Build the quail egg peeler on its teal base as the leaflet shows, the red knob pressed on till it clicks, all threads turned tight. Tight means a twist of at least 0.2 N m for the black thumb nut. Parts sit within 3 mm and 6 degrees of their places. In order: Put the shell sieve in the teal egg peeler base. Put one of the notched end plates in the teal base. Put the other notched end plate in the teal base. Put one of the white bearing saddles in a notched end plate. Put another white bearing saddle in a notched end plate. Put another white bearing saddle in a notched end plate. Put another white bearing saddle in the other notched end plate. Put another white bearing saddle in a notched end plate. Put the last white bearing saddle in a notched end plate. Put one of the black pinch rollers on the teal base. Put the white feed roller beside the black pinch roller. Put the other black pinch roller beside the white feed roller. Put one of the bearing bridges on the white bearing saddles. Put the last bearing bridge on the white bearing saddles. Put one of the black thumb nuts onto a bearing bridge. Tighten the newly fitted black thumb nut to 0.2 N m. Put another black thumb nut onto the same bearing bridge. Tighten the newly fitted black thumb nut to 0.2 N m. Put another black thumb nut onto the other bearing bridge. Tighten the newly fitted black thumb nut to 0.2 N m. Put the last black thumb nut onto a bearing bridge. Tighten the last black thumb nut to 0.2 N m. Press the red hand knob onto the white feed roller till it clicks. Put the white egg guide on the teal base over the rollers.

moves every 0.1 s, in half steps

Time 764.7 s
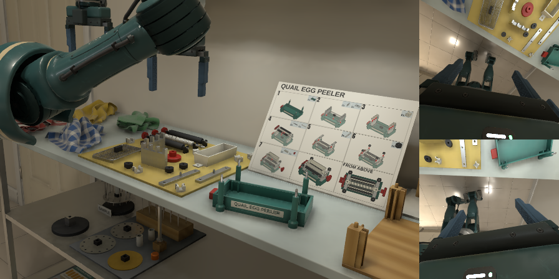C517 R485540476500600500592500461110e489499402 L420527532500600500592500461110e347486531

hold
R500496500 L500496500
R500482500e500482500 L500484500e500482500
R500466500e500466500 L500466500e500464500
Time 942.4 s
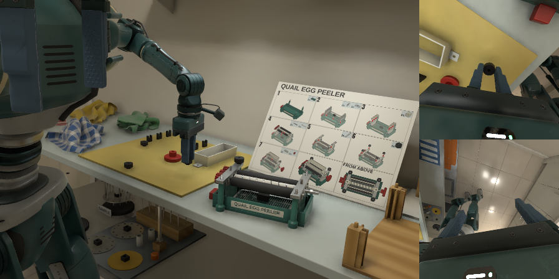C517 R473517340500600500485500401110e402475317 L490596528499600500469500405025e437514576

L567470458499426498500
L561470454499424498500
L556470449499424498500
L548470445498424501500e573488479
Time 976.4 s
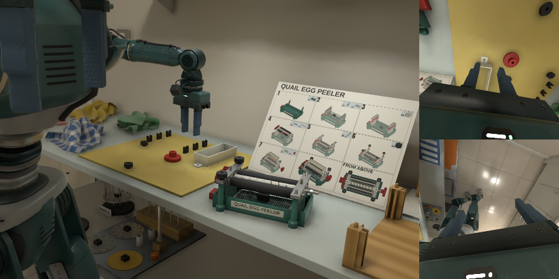C517 R472517340500600500485500401110e402476317 L487583552500600500424500565039e418522574

L445516586500464500500e420520477
L441518585502464499500e423516474
L436520583503464501500e431510473
L434522579503464501500e437510471
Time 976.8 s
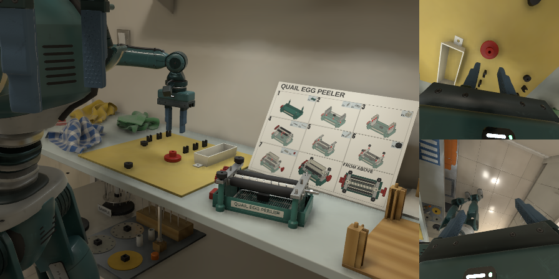C517 R472517340500600500485500401110e402476317 L474587570499600500409500542039e401526568

L434522577502466499500e442510470
L429524574500466500500e449510470
L426526573501466502500e456508472
L426528571503466501500e461502474
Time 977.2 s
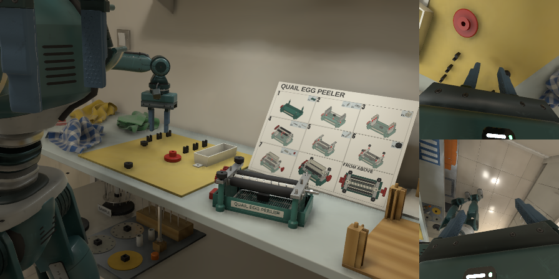C517 R472517340500600500485500401110e402476317 L459593586499600500402499517039e390528562

L429526568502468499500e470480484
L433524562500470500500e479464494
L455524543500478500500e492470500
L474524525502488499500e498488501
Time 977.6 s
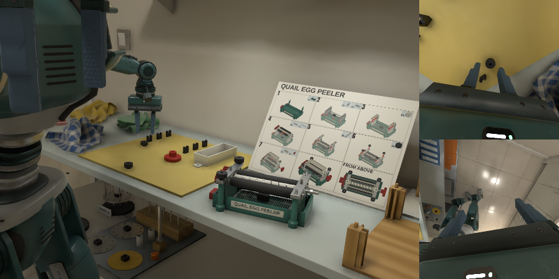C517 R472517340500600500485500401110e402476317 L447598597500600500400500498039e385523560

L491514511e500498500
Le500500500
hold
hold
hold
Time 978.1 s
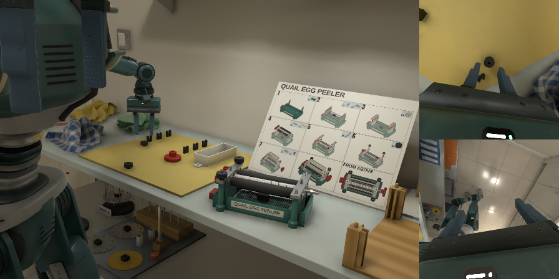C517 R473517340500600500485500401110e402476317 L446599598500600500400500497039e385523560

L501516496e506490506
L500534494e512486511
L501536496e511492509
L499526498
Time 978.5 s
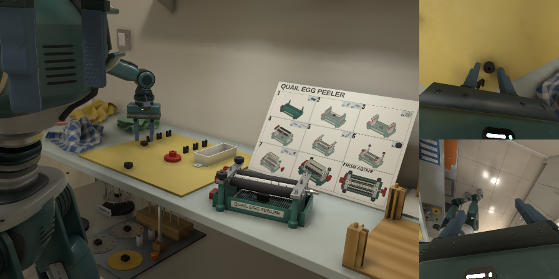C517 R473517340500600500485500401110e402476317 L446605597500600500400500497039e387521561

L500514500
hold
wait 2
L500500500500500500461
hold
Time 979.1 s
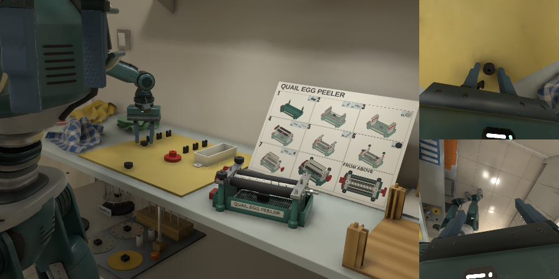C517 R473517340500600500485500401110e402476317 L446607597500600501400500497038e387521562

hold
hold
hold
hold
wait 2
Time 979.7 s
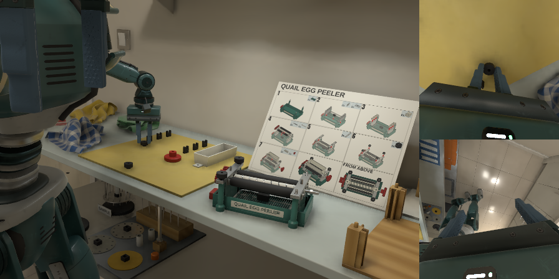C517 R473517340500600500485500401110e402476317 L446607597500600500400500497024e387521562

L510482491500490500500
L525466478500478500500
L548468458500456500500
L572478440499434498500e526510515
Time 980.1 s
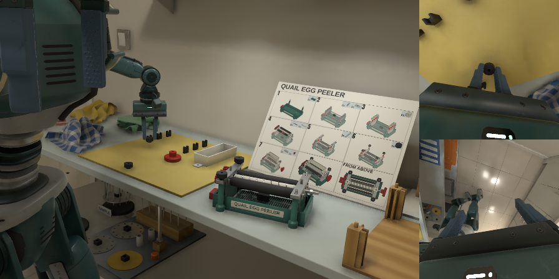C517 R472517340500600500485500401110e402476317 L454601590500600501404500473024e388520562

L583482428499424498500e538520520
L584482426497424499500e543518522
L584482426497422499500e554518525
L583482428499422498500e563512527
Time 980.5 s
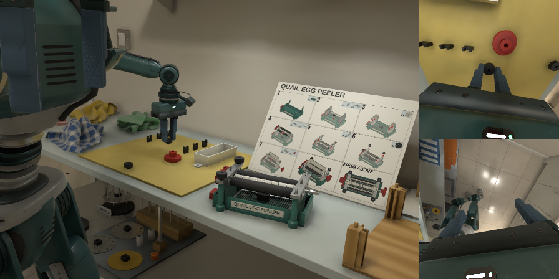C517 R472517340500600500485500401110e402476317 L472597575500600500434500425024e398524567

L583482428499422498500e569508527
L582482426499422498500e577504526
L584480426497422499500e589498525
L584480428497422499500e599478524
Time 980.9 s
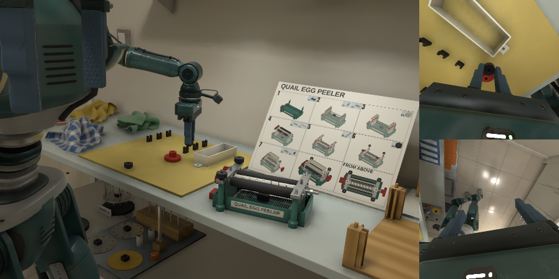C517 R472517340500600500485500401110e402476317 L490593559500600500485500401024e415524573

L583482428499422498500e613454520
L582482426499422498500e616450510
L582482426497422499500
L582482426497422499500
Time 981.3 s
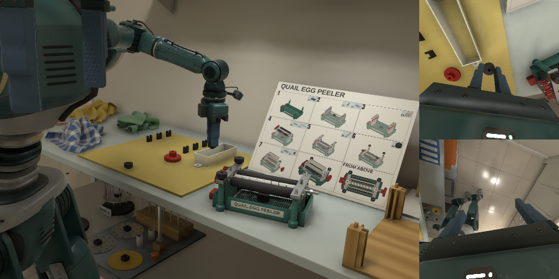C517 R473517340500600500485500401110e402476317 L508589544500600501542501409024e440515575

L583482428499424498500
L582480426499424498500
L582482426499422498500e606462457
L584482426499422498500e602464450
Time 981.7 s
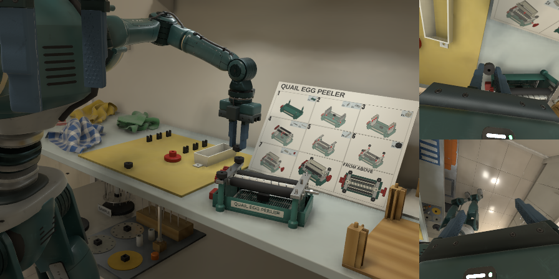C517 R473517340500600500485500401110e402476317 L526585528500600501585501447024e464508568

L584480428499422498500
L580482427498422501500
L581480429497422499500
L583482428499424498500
